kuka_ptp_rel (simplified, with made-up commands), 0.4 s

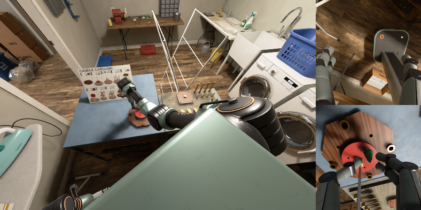R joints 37 -8 55 -14 -96 48, 589 -203 912, -6 -15 -99, 72 -69 6, 28, tips 0 -23 146, 12 22 147, -12 22 147. L joints -36 5 138 2 -102 92, 225 257 924, 0 4 -100, -3 -100 -4, 126, tips 0 75 145, 12 -74 147, -12 -74 147. Torso joints 846. Base. Camera 110 -43 1597, 45 -35 -82, -61 -79 0

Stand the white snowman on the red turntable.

R: PTP_REL {A1 5.88, A2 5.69, A3 -5.67, A4 11.62, A5 -0.26, A6 1.26}
R: GRIP(27.8)
